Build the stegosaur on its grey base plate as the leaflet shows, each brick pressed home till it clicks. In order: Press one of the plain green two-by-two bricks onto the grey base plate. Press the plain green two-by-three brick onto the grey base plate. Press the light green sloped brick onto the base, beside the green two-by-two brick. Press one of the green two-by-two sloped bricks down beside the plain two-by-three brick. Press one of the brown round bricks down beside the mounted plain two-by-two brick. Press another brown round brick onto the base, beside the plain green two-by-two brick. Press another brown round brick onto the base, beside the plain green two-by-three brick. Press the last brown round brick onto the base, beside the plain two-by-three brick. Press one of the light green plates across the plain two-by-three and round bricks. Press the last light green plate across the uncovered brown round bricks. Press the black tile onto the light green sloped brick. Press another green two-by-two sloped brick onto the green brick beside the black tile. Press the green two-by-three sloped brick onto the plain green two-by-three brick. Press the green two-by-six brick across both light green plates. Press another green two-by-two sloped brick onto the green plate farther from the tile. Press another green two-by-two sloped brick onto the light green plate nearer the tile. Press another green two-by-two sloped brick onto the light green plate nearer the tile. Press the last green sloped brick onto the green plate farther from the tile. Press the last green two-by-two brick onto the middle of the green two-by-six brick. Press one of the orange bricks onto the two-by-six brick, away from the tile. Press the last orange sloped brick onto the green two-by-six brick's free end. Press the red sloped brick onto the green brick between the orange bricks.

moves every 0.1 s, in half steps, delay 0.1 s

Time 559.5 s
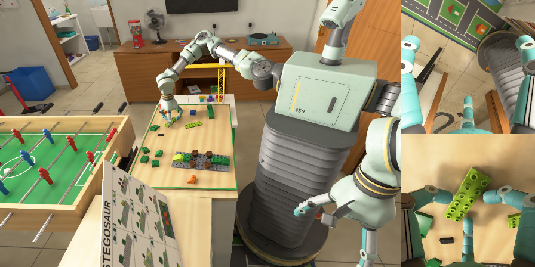C539 R448672496500600501587500451049t500467633i528516633m472516633e498576524 L564611305500600500416500555142t500582647i571459647m429459647e631562311

R500514497
hold
hold
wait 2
Rt500505500i496498500m504498500
hold
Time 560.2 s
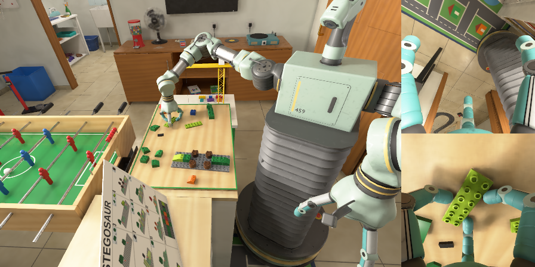C539 R448674496500600501587500450049t500468633i528516633m472516633e497578524 L564611305500600500416500555142t500582647i571459647m429459647e631562311

Rm504498500
Rt500499500i498499499m501499499
Rt500501499i496497498m504497498
Rt500503498i494496497m506496497
hold
Rt500505498i494496498m506496498
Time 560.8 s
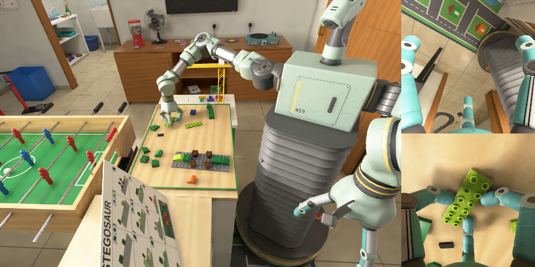C539 R448674496500600501587500450040t500470632i523514632m477514632e497578524 L564611305500600500416500555142t500582647i571459647m429459647e631562311

Rt500506498
Ri497496499m503496499
Ri498495499m502495499
hold
Rt500504498i500496499m500496499
R501496499t500504499i501496500m499496500
R501490499t500503499i502497500m498497500
R500484497t500506498i500495499m500495499
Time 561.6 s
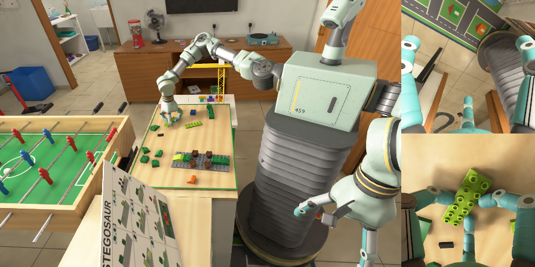C539 R448674496500600501587500450036t500470632i520514631m480513631e497578524 L564611305500600500416500555142t500582647i571459647m429459647e631562311

R500480497i499495498m501495498
R500474497m502495498
R500470497
R500468497i496497498m504497498
R500470497
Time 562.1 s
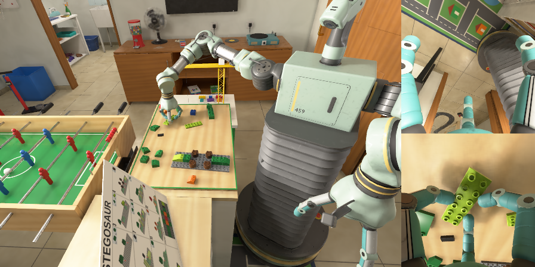C539 R448668496500600501587500450036t500470633i521513631m480513631e499575525 L564611305500600500416500555142t500582647i571459647m429459647e631562311

R500478497
R500488497
hold
hold
R500500497
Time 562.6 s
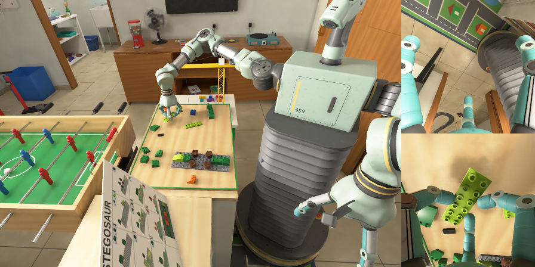C539 R448664496500600501587500450033t500470633i518513631m482513631e500574525 L564611305500600500416500555142t500582647i571459647m429459647e631562311

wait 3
R511498480
R523496461500496500500
R541494434500492500500
R551492416500490500500e509494505
R561492401500488500500e503500503
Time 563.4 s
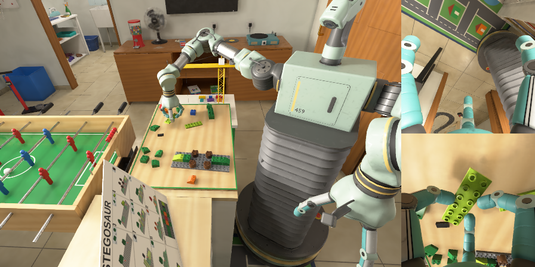C539 R452664489500600500588500453033t500470633i518513630m482513631e500573525 L564611305500600500416500555142t500582647i571459647m429459647e631562311

R565490393500486500500
R568490388500486500500
R568490388500486500500
R570490388500486497500
R569490389500486497500
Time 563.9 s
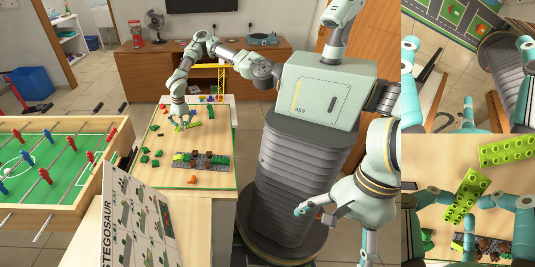C539 R468661464500600501593500463033t500470633i518513630m482513631e493576520 L564611305500600500416500555142t500582647i571459647m429459647e631562311

R569490389500484500500
R569490389500484500500
R569490389500486500500
R568490388500486500500
R568490388500486500500
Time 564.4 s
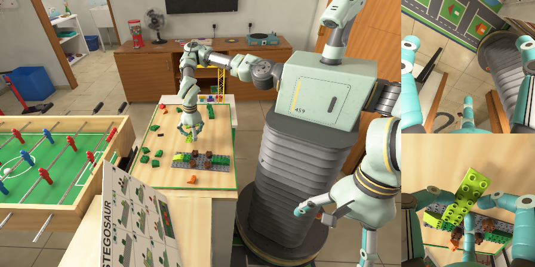C539 R481659443500600501596500472033t500470633i518513630m482513631e483584510 L564611305500600500416500555142t500582647i571459647m429459647e631562311

R568492388500486500500
R565494393499486499500
R559498402499488499500
R547510421500490500500e473544412
R537522441500492500500
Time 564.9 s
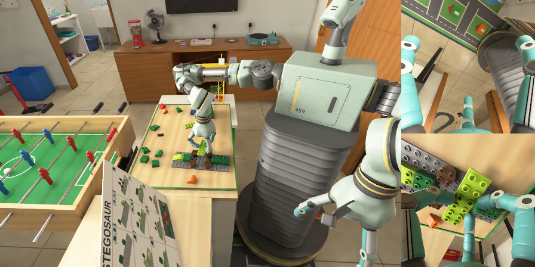C539 R495657421500600500598500482033t500470633i518513630m482513631e471601486 L564611305500600500416500555142t500582647i571459647m429459647e631562311

R522532465500494500500
R511532483
R503524494
hold
R500506497
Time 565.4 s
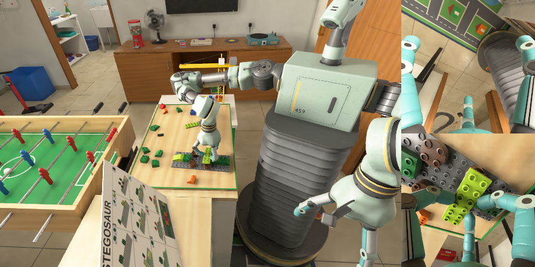C539 R499662415500600500599500485033t500470633i518513630m483513631e469607476 L564611305500600500416500555142t500582647i571459647m429459647e631562311

hold
hold
hold
R500504497502500504500
R503506497503500508500
R504506498503500511500
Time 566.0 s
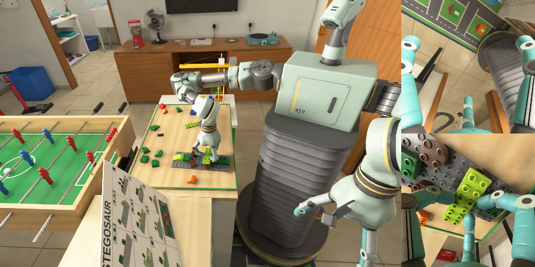C539 R499663415499600501599501485033t500470633i518513630m483513631e469607476 L564611305500600500416500555142t500582647i571459647m429459647e631562311

R504508498503500511500
R501510499
R501512499502500504500
R500512497
R501512496
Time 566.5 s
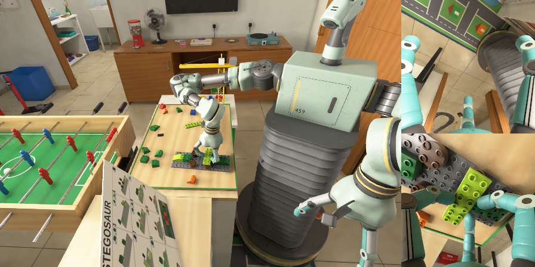C539 R499665416493600502599507485033t500470633i518513630m483513631e468609473 L564611305500600500416500555142t500582647i571459647m429459647e631562311

R500512497
R500510497
R500508497
R500508497
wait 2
Ri500497499m500497499
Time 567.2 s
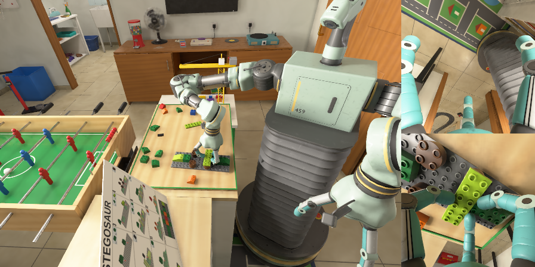C539 R499666416493600502599508485033t500470633i517513630m483513630e468609473 L564611305500600500416500555142t500582647i571459647m429459647e631562311

Rt500503499i503499501m497498501
Rt500499500i508502504m492502504
Rt500495504i512504506m488504506
Rt500494504i511504505m488504505
hold
Ri502501501m497501501
hold
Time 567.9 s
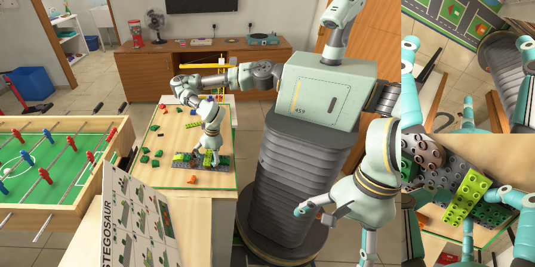C539 R499667416493600502599507485054t500465636i530517636m469517636e469610473 L564611305500600500416500555142t500582647i571459647m429459647e631562311

Rt500501500
hold
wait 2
R500492497t500499500
R500480497
R496474499498500496500
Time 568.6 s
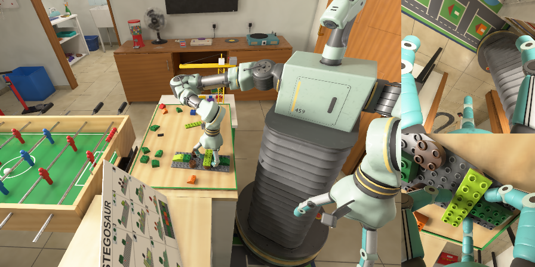C539 R499666416493600502599507485054t500465636i530517636m469517637e468609473 L564611305500600500416500555142t500582647i571459647m429459647e631562311

R491476497497500492500
R487482499497500489500
R484490499497500489500
hold
hold
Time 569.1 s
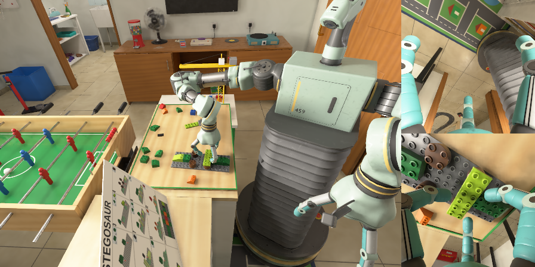C539 R498661416498600500599502485054t500465636i530517636m469517637e469606477 L564611305500600500416500555142t500582647i571459647m429459647e631562311

hold
hold
Rt500505496i496498496m505498496
hold
Ri496498497m504498497
Ri497498499m503498499
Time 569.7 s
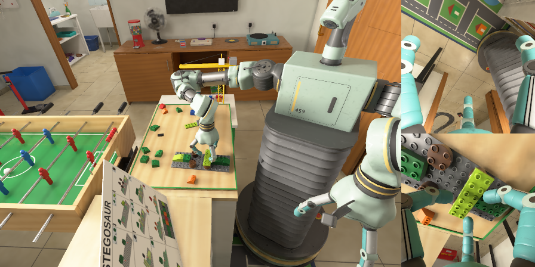C539 R497661416500600500599500485047t500469633i527516633m473516634e469606478 L564611305500600500416500555142t500582647i571459647m429459647e631562311

Rt500501500i496497500m505497500
Rt500502500i496497500
Rt500502500i496497500m504497500
Rt500504500i495498500m505497500
Rt500505500i495498500m505497500
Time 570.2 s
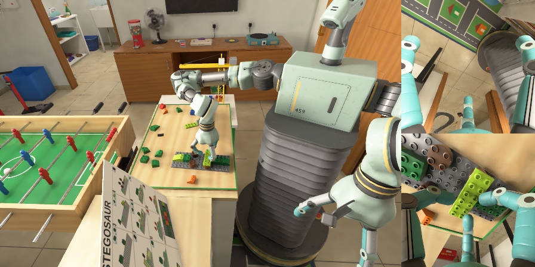C539 R497661416500600500599500485036t500472633i521512633m479512633e469606478 L564611305500600500416500555142t500582647i571459647m429459647e631562311

Rt500505500i495498500m505498500
Rt500504500i496497500m505497500
Rt500504500i496497500m505497500
Rt500504500i496497500m505497500
Rt500504500i495497500m505497500
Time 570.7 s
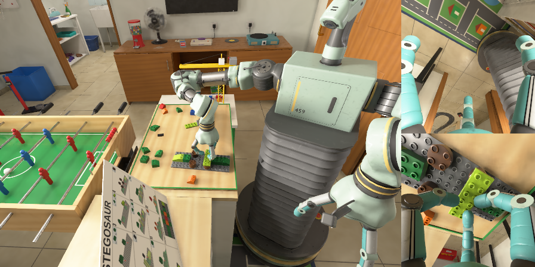C539 R497661416500600500599500485020t500479633i515508633m486508633e469606478 L564611305500600500416500555142t500582647i571459647m429459647e631562311

Rt500505500i495498500m505497500
Rt500505500i495497500m505497500
Rt500505500i495497500m505497500
Rt500505500i495497500m505497500
Rt500505500i495497500
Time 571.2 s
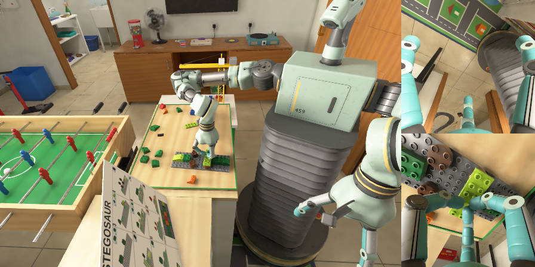C539 R497661416500600500599500485005t500486633i508505633m493504633e469606478 L564611305500600500416500555142t500582647i571459647m429459647e631562311

Rt500505500i496498499m503499499
Rt500505500
Rt500506499
Rt500502499i496498497m505498497
Rt500502498i494497496m506497496
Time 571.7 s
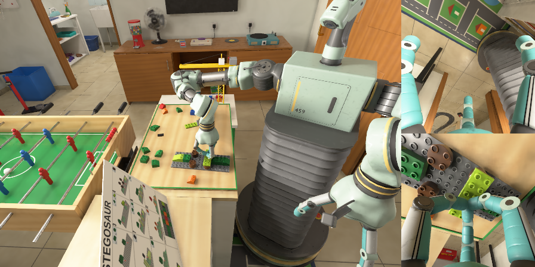C539 R497661416500600500599500485000t500492633i507504634m494503635e469606478 L564611305500600500416500555142t500582647i571459647m429459647e631562311

hold
Rt500503498
R500504497i494497496
R499512499
R499522499501500499500
R499528499
R500528500
R500530500
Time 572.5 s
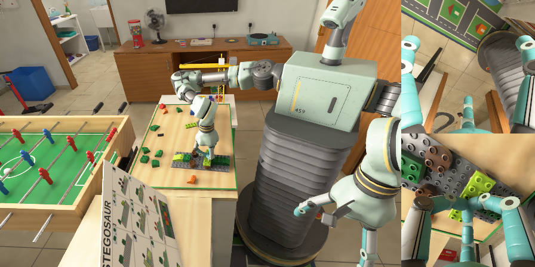C539 R497664416500600500599500485000t500492633i506503634m494503634e469607478 L564611305500600500416500555142t500582647i571459647m429459647e631562311

R501534501t500505497i491496494m509496494
R499532501t500511492i484491486m516491486
Rt500516488i477488479m523488479
R499528501t500516488i477488479m523488479
R499526501
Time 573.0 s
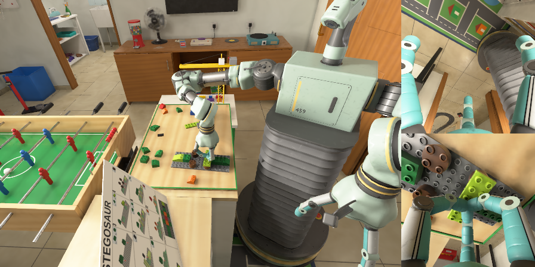C539 R497665416500600499599500485000t500493631i505502631m494502631e469607479 L565611305500600500416500555142t500582647i571459647m429459647e631562311

R499522501
R499516501
R499508499
R499498499i478488479
R499476499
R499454499m523488478
R500454497
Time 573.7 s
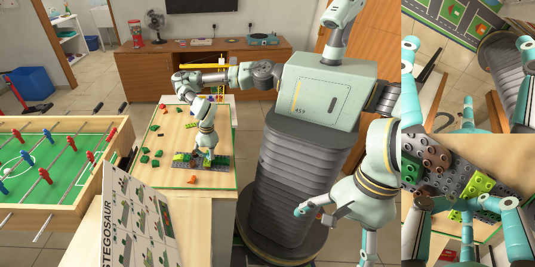C539 R497663416501600500599499485000t500493632i505502632m495502632e469606478 L564611305500600500416500555142t500582647i571459647m429459647e631562311

hold
hold
R500500497t500512490i482490483m519490483
Rt500508494i487493489m514493489
Rt500504497i492495494m508496494
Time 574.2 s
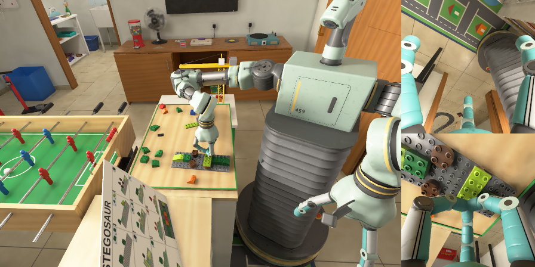C539 R497658416501600500599500485000t500493632i505502632m495502633e469605478 L564611305500600500416500555142t500582647i571459647m429459647e631562311

R496502507501504501500t500501498i496497495m505497495
R488504522501512501500t500490501i508504499m493504499
R474506547500524500500t500480502i521512500m480512500
R464508573500536500500t500477502i522513501m478513501
R456510599500548500500i517510501m482510501
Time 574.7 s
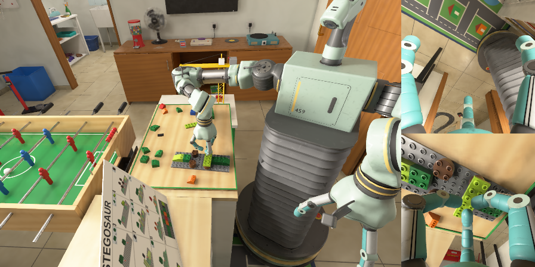C539 R494658421500600500597500476025t500477634i518509632m483508632e470603483 L564611305500600500416500555142t500582647i571459647m429459647e631562311

R452510617500554500500i508505501
R456510631500560500500m497503500e591380649
R460510638501562501500
R470510642501564501500i500501500
R477510644501564501500t500501500
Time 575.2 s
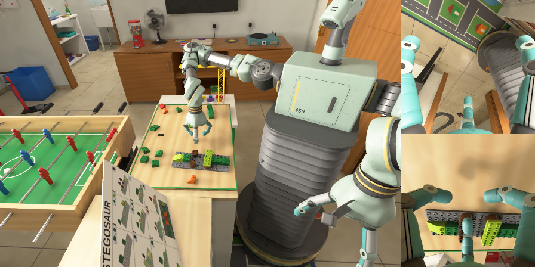C539 R484661451500600501576500435051t500467633i529516633m471516633e487580514 L564611305500600500416500554142t500582647i571459647m429459647e631562311

R486510640499562501500m501500500
R494510635500558500500i499500500e626438588
R502510620500552500500
R506508599501542501500
R506508575501532501500
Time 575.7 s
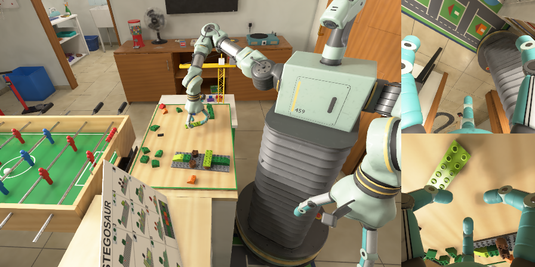C539 R483662477500600500546500411050t500467633i528516633m471517633e505569528 L564611305500600500416500554142t500582647i571459647m429459647e631562311

R506506555501524501500
R504504537501516499500
R503502520501510499500
hold
hold
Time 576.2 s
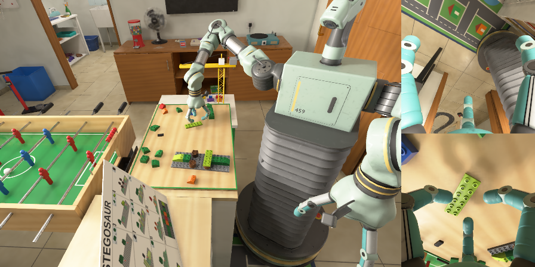C539 R484663488500600500532500405050t500467633i528516633m472516633e515566533 L564611305500600500416500554142t500582647i571459647m429459647e631562311

hold
R500510497
R501522496
R501532496
R500538494
R500540497
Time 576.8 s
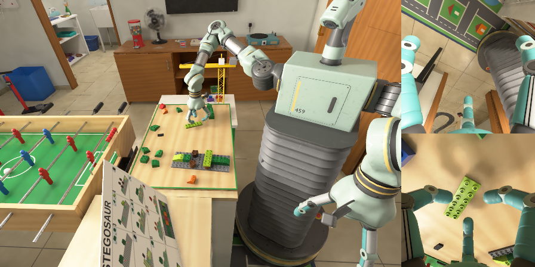C539 R484667488500600500532500405050t500467633i528516633m472516633e513568533 L564611305500600500416500555142t500582647i571459647m429459647e631562311

R500538497
R500532497
R500524497
R500516497
hold
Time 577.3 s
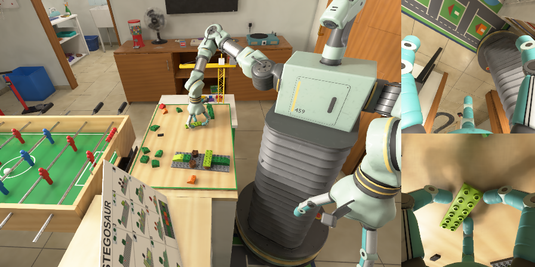C539 R484673488500600500532500405049t500467633i528516633m472517633e510572532 L564611305500600500416500555142t500582647i571459647m429459647e631562311

hold
hold
hold
Rt500505500i495497500m505497500
hold
hold
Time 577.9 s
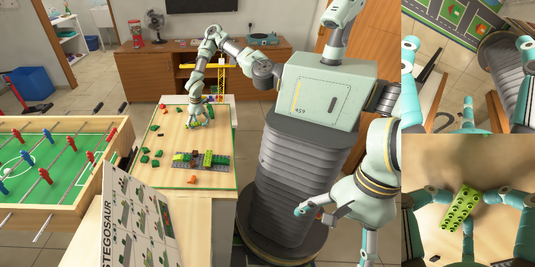C539 R484674487500600500532500405045t500470633i527515633m473515633e510572532 L564611305500600500416500555142t500582647i571459647m429459647e631562312

Rt500499500i499499499m501499499
Rt500501499i496498498m503498498
Rt500503499i494497497m506496497
hold
Rt500505498i494496498m506496498
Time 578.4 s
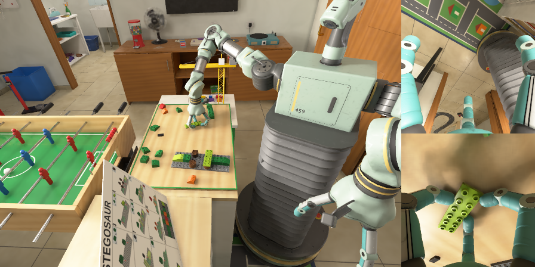C539 R484674488500600501532500405038t500470632i521514631m478514631e510572532 L564611305500600500416500555142t500582647i571459647m429459647e631562312

Rt500506498
Ri497495499m504496499
R500502497m502496499
hold
R500502497t500504499i500496500m500496500
R500498497i502496500m499497500
R500492497t500505498i499495499m501495499
R500484497t500506497m501495498
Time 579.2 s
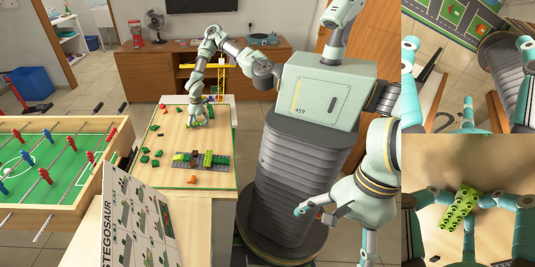C539 R484673487500600500532500405036t500470633i520513632m480513632e510572532 L564611305500600500416500555142t500582647i571459647m429459647e631562311

R500478497i498495498
R500474497t500506498i497496498m503497498
R501470499
R501470499
R500472497
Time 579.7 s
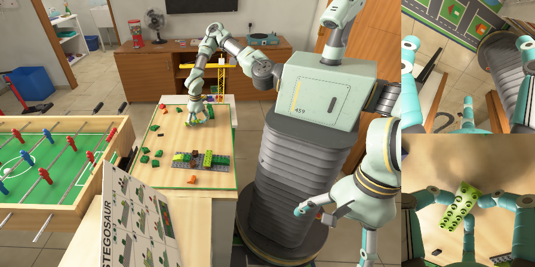C539 R484668488500600500532500405034t500470633i519513631m481513631e513568532 L564611305500600500416500555142t500582647i571459647m429459647e631562311

R500480497
R498488496
R500494497
hold
hold
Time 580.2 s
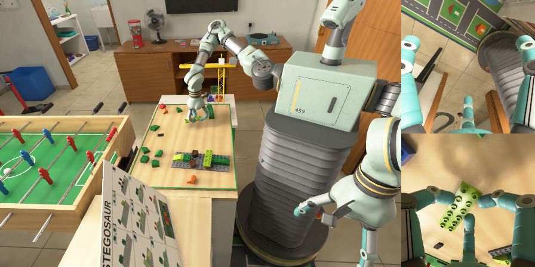C539 R484665487500600500532500405034t500470633i519513631m482513631e514566533 L564611305500600500416500555142t500582647i571459647m429459647e631562311

hold
R501500479500492500500
R500496456500480500500
R501492424500466500500
R500490401500454500500
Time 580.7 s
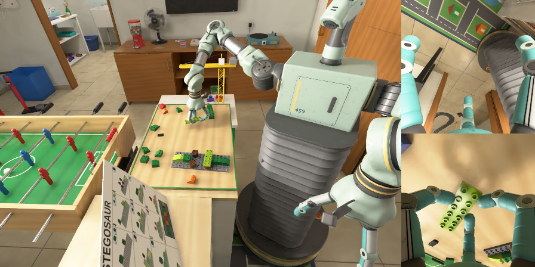C539 R484664482500600500541500409034t500470633i519513631m482513631e510567530 L564611305500600500416500555142t500582647i571459647m429459647e631562311

R499488378500444500500
R500486363500436500500e418538447
R500484354500432500500e410554435
R500482351500432500500
R500482351500432500500
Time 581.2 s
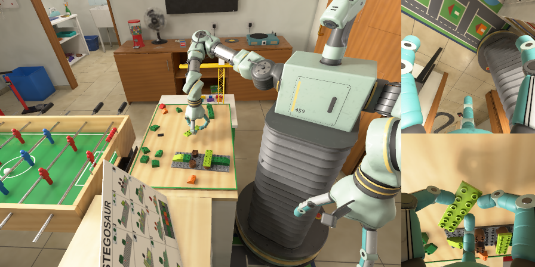C539 R484661457500600500574500433034t500470633i518513631m482513631e494574520 L564611305500600500416500555142t500582647i571459647m429459647e631562311

R500484354499434501500
R502488367499440501500
R501494385500446500500
R500508409500456500500
R500522434500466500500
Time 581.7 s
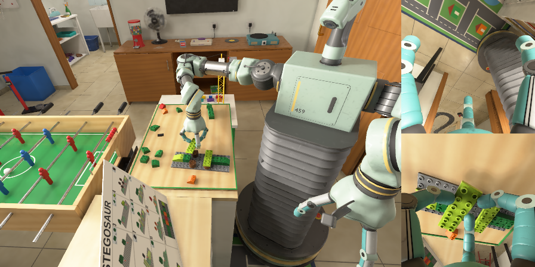C539 R484658427500600500597500475034t500470633i518513631m482513631e474597494 L564611305500600500416500555142t500582647i571459647m429459647e631562311

R500530462499478501500
R500530483
R500522494
hold
hold
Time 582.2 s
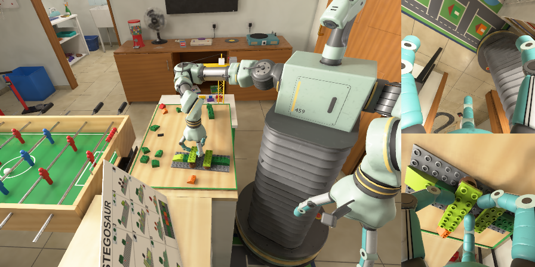C539 R484663423500600500599500485034t500470633i518513631m482513631e472601490 L564611305500600500416500555142t500582647i571459647m429459647e631562311

hold
hold
R501504496503500506500
R501506496505500510500
R503508494505500515500
R503508494505500515500
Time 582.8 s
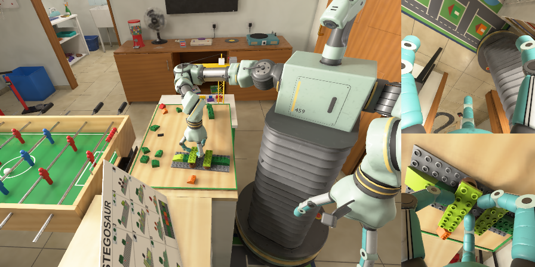C539 R484664423495600501599505485034t500470633i518513631m482513631e472602488 L564611305500600500416500555142t500582647i571459647m429459647e631562311

R501510496
R500512497
R500512497
R500512497
R500510497
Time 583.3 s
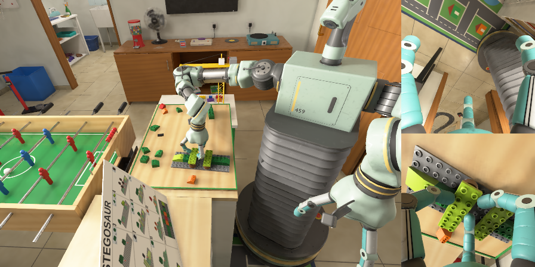C539 R484665423490600503598510485034t500470633i518513631m482513631e471604486 L564611305500600500416500555142t500582647i571459647m429459647e631562311

R498510496
R498508496
R498508496
hold
hold
hold
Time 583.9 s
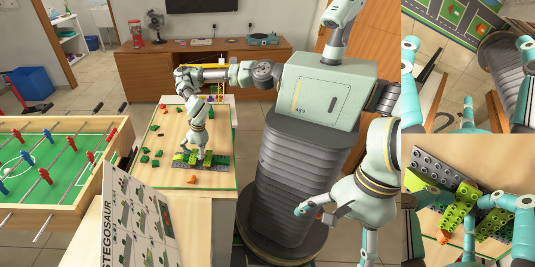C539 R484666423490599503598510484033t500470633i518513631m482513630e471604486 L564611305500600500416500555142t500582647i571459647m429459647e631562311

Rt500503499i502498500m498498501
Rt500499501i508502504m492502504
Rt500495503i512504505m488504505
R501506496i511504505m488504505
Rt500496502
Rm497501501
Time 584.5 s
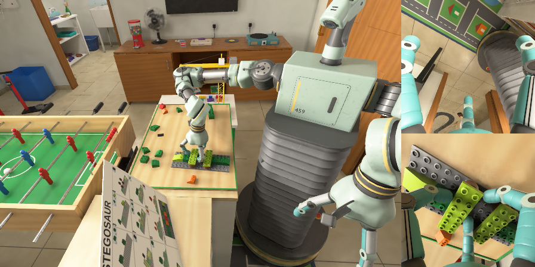C539 R484667423491600503598510485052t500466636i529517636m471517636e471605486 L564611305500600500416500555142t500582647i571459647m429459647e631562311

hold
Rm501500500
hold
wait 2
R500488497
R498474496
